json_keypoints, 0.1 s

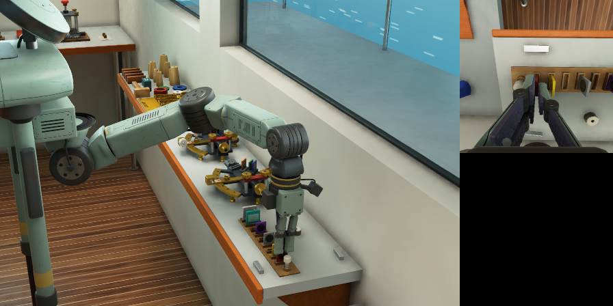R 582 -490 52, 0 -1 -100, 9 100 -1, 3. Base. Camera -29 -1547 776, 38 84 -38, 91 -41 1
{"arm": {"points": [582.6, -489.2, 172.5, 581.0, -501.9, 52.6, 583.1, -478.8, 52.4]}, "base": [0.0, 0.0, 0.000]}

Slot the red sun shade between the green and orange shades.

{"arm": {"points": [582.6, -489.2, 177.5, 581.1, -500.3, 57.6, 582.9, -480.4, 57.4]}}
